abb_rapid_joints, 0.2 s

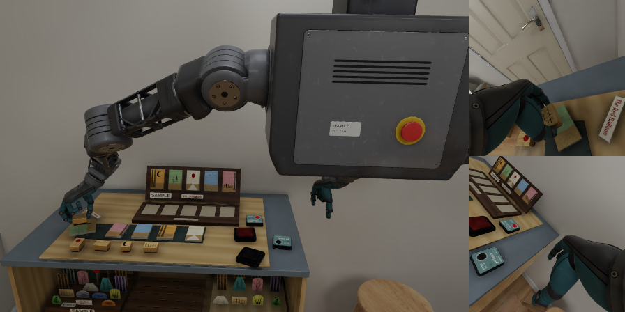R joints 49 42 -95 119 11 -64 75, 394 -60 123, -1 0 -100, 94 34 -1, 53, tips 15 0 124, 15 93 125, 6 44 74, -10 40 66. L joints 26 65 -52 51 44 -68 114, 362 771 72, 0 2 -100, 44 -90 -2, 40, tips 15 -19 124, 24 -74 125, 6 -74 125, -10 -44 56. Torso joints 592. Base. Camera -620 209 652, 95 3 -33, 4 -100 2
T_ROB_R: MoveAbsJ [49.3,42.2,-95.0,118.5,11.3,-64.0,75.2], vmax, fine, tool0;
T_ROB_R: g_MoveTo 53.2;
T_ROB_R: Set_thumb [15.2,0.2,124.5];
T_ROB_R: Set_index [15.2,93.3,125.3];
T_ROB_R: Set_middle [6.3,43.6,74.5];
T_ROB_R: Set_ring [-10.0,40.5,66.4];
T_ROB_L: MoveAbsJ [26.2,65.1,-52.0,51.5,44.3,-68.2,114.1], vmax, fine, tool0;
T_ROB_L: g_MoveTo 39.7;
T_ROB_L: Set_thumb [15.2,-19.0,124.2];
T_ROB_L: Set_index [23.6,-73.7,125.5];
T_ROB_L: Set_middle [6.3,-73.7,125.3];
T_ROB_L: Set_ring [-10.4,-43.5,55.6];
Set_torso [592.1];
Set_base [0.0,0.0,0.0];

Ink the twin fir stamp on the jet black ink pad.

T_ROB_R: MoveAbsJ [49.3,42.2,-95.0,118.6,11.3,-64.0,75.3], vmax, fine, tool0;
T_ROB_R: g_MoveTo 53.3;
T_ROB_R: Set_thumb [15.1,-0.1,124.5];
T_ROB_R: Set_middle [6.3,44.4,74.3];
T_ROB_R: Set_ring [-10.0,40.6,66.4];
T_ROB_L: MoveAbsJ [24.0,67.3,-52.2,56.2,44.3,-67.2,115.0], vmax, fine, tool0;
T_ROB_L: g_MoveTo 24.8;
T_ROB_L: Set_thumb [18.0,-55.0,112.2];
T_ROB_L: Set_index [21.8,-54.9,121.0];
T_ROB_L: Set_middle [5.6,-54.9,118.9];
T_ROB_L: Set_ring [-10.4,-43.6,55.6];
Set_base [-0.1,0.0,0.0];
